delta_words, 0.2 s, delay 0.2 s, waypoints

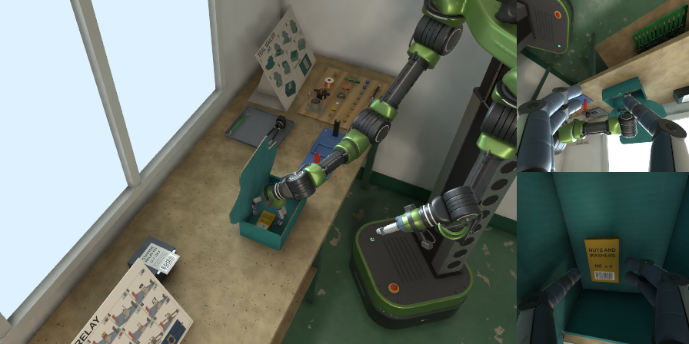R 26 1400 1037, -21 98 -2, 89 19 -42, 62, tips 0 -40 146, 12 39 146, -12 39 147. L 383 1158 822, -31 85 42, -88 -9 -46, 59, tips 0 38 146, 12 -37 146, -12 -38 147. Base. Camera 2243, 0 75 67, 100 0 0

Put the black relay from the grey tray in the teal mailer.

R right 6 up 80 away 3 tipaway 0 close 2t500503500i500497500m500498500 L right 0 tipaway 0 open 1t500500500i500500500m500500500 B500499501
